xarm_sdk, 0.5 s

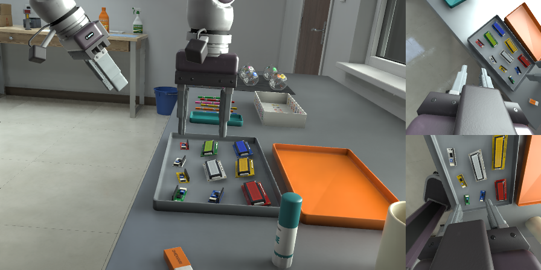R 436 -251 919, -1 -1 -100, 60 -80 0, 56. L 450 -13 952, 53 -27 -80, -26 -95 15, 31. Camera -40 -604 1105, 76 56 -32, 61 -79 7
right.set_servo_cartesian([436.4, -250.6, 918.9, 179.9, 0.5, 37.2])
right.set_gripper_position(506)
left.set_servo_cartesian([450.0, -12.6, 952.5, 169.8, -35.3, -9.3])
left.set_gripper_position(280)

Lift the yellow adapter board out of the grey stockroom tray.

right.set_servo_cartesian([449.9, -217.9, 861.6, 180.0, 0.1, 49.8])
left.set_servo_cartesian([478.0, -42.5, 958.0, 165.4, -67.2, -12.5])
